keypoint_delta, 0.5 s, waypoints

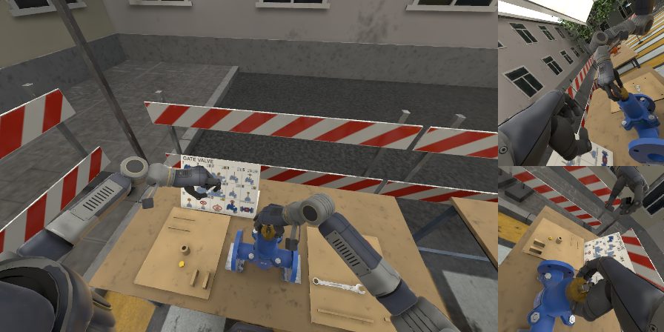R 67 622 306, 1 100 0, -88 1 47, 42, tips 14 18 124, 24 75 125, 6 76 125, -10 40 60, -21 40 54. L -124 517 390, 44 89 9, -87 45 -19, 13, tips 18 -27 107, 17 -67 107, 6 -43 74, -10 -40 66, -22 -39 59. Base. Camera 1639, 0 70 71, 100 0 0

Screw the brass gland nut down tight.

R498500500447500482553500518t502521496i499489498m500487497r500501496l500501497 L500500500496502499504498501t500500500i499499501m500500499r500500500l500500499 B500500500
